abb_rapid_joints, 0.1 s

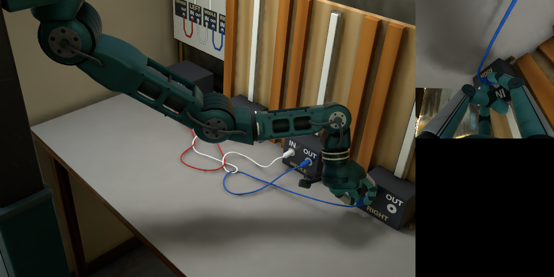R joints 41 49 48 -23 -91 -43, 547 -437 880, 50 -29 -82, 87 21 45, 22, tips 0 30 106, 13 7 154, -11 7 153. Torso joints 666. Base. Camera -311 -823 1638, 56 61 -56, 74 -67 1
MoveAbsJ [40.6,49.0,48.2,-23.0,-90.9,-42.8], vmax, fine, tool0;
g_MoveTo 21.9;
Set_thumb [0.0,29.8,106.3];
Set_index [12.8,7.4,153.7];
Set_middle [-11.4,6.6,152.6];
Set_torso [666.0];
Set_base [0.0,0.0,0.0];

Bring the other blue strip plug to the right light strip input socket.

MoveAbsJ [40.4,49.4,47.3,-22.9,-90.3,-42.5], vmax, fine, tool0;
g_MoveTo 7.2;
Set_thumb [0.0,29.7,106.4];
Set_index [7.3,4.4,148.7];
Set_middle [-7.7,4.3,147.9];
Set_base [0.1,0.0,0.0];
